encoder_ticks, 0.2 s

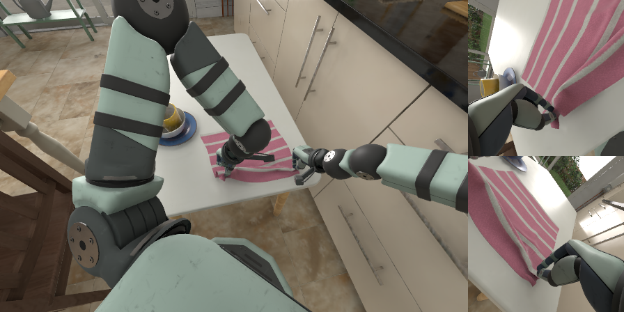R joints 116 13 50 107 24 12 -45, 482 32 590, 1 2 -100, 69 72 2, 0, tips 9 35 103, 15 40 104, 6 38 53, -9 36 47. L joints 135 17 42 136 64 -13 54, 332 209 604, -39 -5 -92, -59 -75 30, 0, tips 12 -34 104, 16 -44 105, 5 -38 53, -8 -36 47. Torso joints 407. Camera 113 38 1127, 46 29 -84, 54 -84 0
3372,2195,2620,3270,2324,2186,1537,0,9,35,103,15,40,104,6,38,53,-9,36,47,3579,2236,2521,3590,2776,1897,2662,0,12,-34,104,16,-44,105,5,-38,53,-8,-36,47,407

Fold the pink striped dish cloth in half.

3380,2196,2622,3272,2327,2179,1541,0,14,47,99,17,28,98,6,38,53,-9,36,47,3578,2236,2521,3590,2776,1897,2661,0,15,-46,99,16,-31,99,5,-38,53,-8,-36,48,407
